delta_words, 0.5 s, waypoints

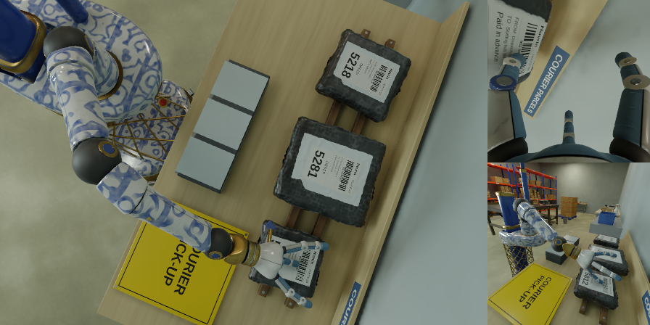R 174 956 -157, 91 29 -30, 28 -96 -9, 142, tips 0 -79 148, 71 41 146, -71 41 146. Base. Camera 1962, 1 99 12, 100 -1 0

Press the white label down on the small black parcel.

R left 57 down 2 away 19 tipaway 0t500492497i500500500m500500500 B500500500
